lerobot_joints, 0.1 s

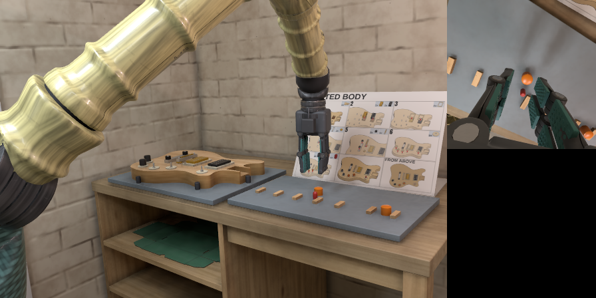R joints 142 36 13 90 -42 -59 11, 786 -451 981, 1 1 -100, 2 -100 -1, 35. Torso joints 571. Camera -277 -815 1257, 84 51 -20, 50 -86 -6
{"j1.pos": 141.9, "j2.pos": 36.1, "j3.pos": 13.0, "j4.pos": 90.5, "j5.pos": -42.4, "j6.pos": -59.3, "j7.pos": 11.1, "grip.pos": 31, "t1.pos": 570.8}

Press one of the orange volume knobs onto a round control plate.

{"j1.pos": 140.7, "j2.pos": 36.5, "j3.pos": 12.2, "j4.pos": 90.5, "j5.pos": -43.3, "j6.pos": -57.6, "j7.pos": 10.7, "grip.pos": 31, "t1.pos": 570.6}
